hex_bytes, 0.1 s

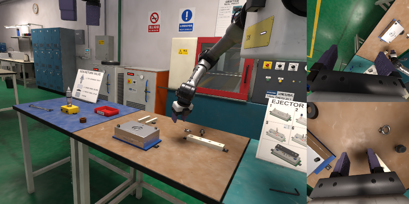R 155 325 960, -11 92 36, 92 -5 40, 46. L -194 -83 536, -3 100 5, 24 -4 97, 94. Base. Camera 439, 1 24 97, 100 -6 0

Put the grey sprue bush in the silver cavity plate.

7D69537F67CE88D8A7838800800800800800800000800800800
